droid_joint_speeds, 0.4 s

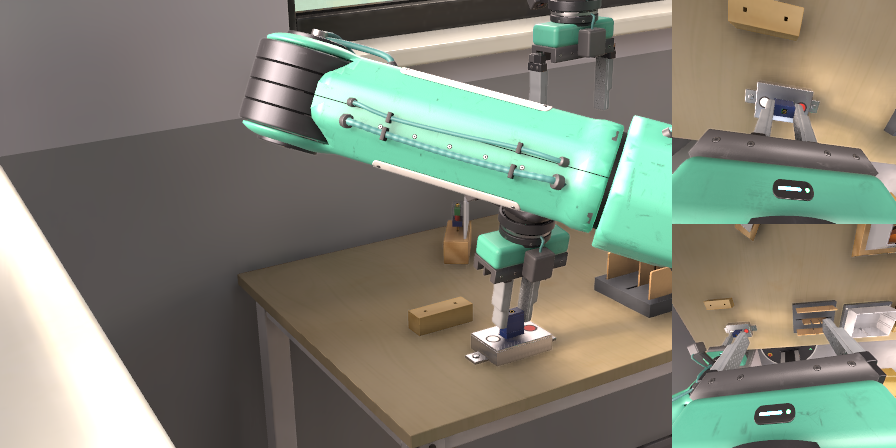R joints 107 24 -89 93 -74 98 -110, 573 -57 276, 0 0 -100, 0 -100 0, 110. L joints 108 37 -121 127 78 -65 -95, 470 140 51, 18 -1 -98, -10 -100 0, 28. Torso joints 509. Camera -370 907 597, 80 -48 -34, -53 -85 -5

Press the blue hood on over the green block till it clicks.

[0.00, 0.00, 0.00, 0.01, 0.00, 0.00, 0.00, 0.00, 0.01, 0.01, 0.00, 0.00, 0.01, 0.00, -0.01, 0.84, 0.001]
